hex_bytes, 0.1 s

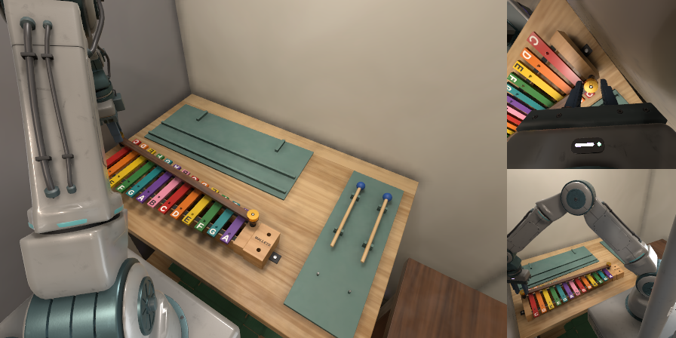R -380 529 625, 1 100 -1, -37 1 93, 33. Camera 1436, 0 73 68, 100 -1 0

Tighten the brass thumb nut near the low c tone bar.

8008008008007F854AB25
